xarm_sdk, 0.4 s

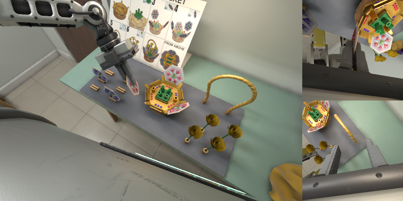R 386 -232 315, 34 41 -85, 77 -64 0, 50. L 354 180 135, -28 -54 -79, 38 -82 42, 4. Base. Head 19 60. Camera 103 21 505, 47 16 -87, 32 -95 0
right.set_servo_cartesian([385.6, -232.4, 315.2, -180.0, -32.0, 50.2])
right.set_gripper_position(387)
left.set_servo_cartesian([353.8, 179.8, 134.7, 151.8, 26.0, 11.5])
left.set_gripper_position(33)
base.move(0.0, 0.0, 0.0)
head.move(18.9, 60.2)

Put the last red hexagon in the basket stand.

right.set_servo_cartesian([385.6, -232.4, 315.2, -179.9, -32.1, 50.2])
left.set_servo_cartesian([355.7, 158.3, 117.6, 145.2, 28.3, 2.6])
left.set_gripper_position(2)
base.move(-0.3, 0.0, 0.0)
head.move(18.9, 60.1)
